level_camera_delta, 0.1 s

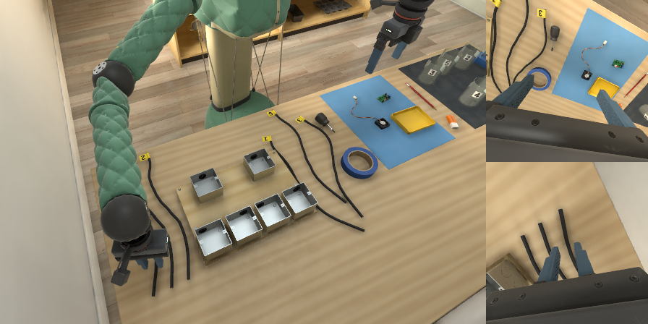R -209 695 179, 2 99 -14, -99 0 -10, 26. L 409 457 674, 0 100 0, 81 0 59, 110. Camera 1539, 2 82 57, 100 -2 0

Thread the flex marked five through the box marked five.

R500520490499500500500 L500501499500500500500
